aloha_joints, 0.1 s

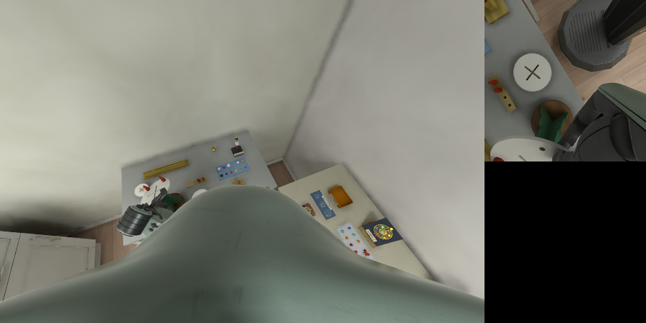R joints -72 -2 127 -14 -107 -157, 301 371 1073, 66 54 -52, -36 -39 -85, 0, tips 20 47 148, 22 65 149, 8 54 75, -13 52 67. Torso joints 825. Base. Camera 96 0 1788, 49 0 -87, -1 -100 0
[-1.253, -0.034, 2.219, -0.245, -1.876, -2.737, 0.00, 0.020, 0.047, 0.148, 0.022, 0.065, 0.149, 0.008, 0.054, 0.075, -0.013, 0.052, 0.067, 0.825, 0.000, 0.000, 0.000]

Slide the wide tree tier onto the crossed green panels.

[-1.263, -0.124, 2.253, -0.251, -1.729, -2.698, 0.00, 0.027, 0.074, 0.136, 0.025, 0.045, 0.141, 0.008, 0.054, 0.075, -0.013, 0.052, 0.067, 0.825, 0.000, 0.000, 0.000]
